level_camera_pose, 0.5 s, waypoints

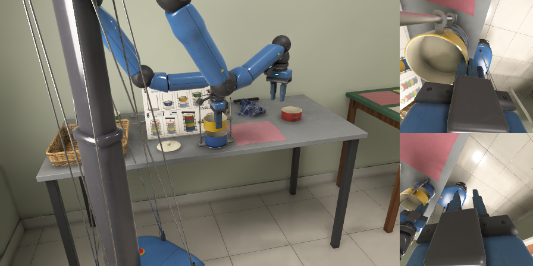R 318 448 1315, 0 100 0, 81 0 -58, 30. L 62 592 1372, 1 100 -1, 22 -2 -98, 6. Base. Camera 715, -2 42 91, 100 4 0
R579612579500600500581500442030 L516648593501600499522498402006 B500500500

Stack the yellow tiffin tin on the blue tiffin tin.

L516654593502600499522499402000
